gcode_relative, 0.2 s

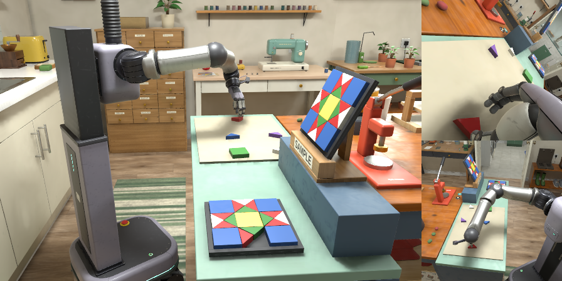R 507 -212 849, 0 0 -100, -37 -93 0, 36, tips 12 15 104, 20 63 105, 6 63 105, -9 34 55. Base. Camera -434 -1306 1269, 55 76 -36, 81 -59 0

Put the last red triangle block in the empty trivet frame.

G91 G1 X1.6 Y2.5 Z-4.3 A0.0 B0.0 C0.0 S36.2
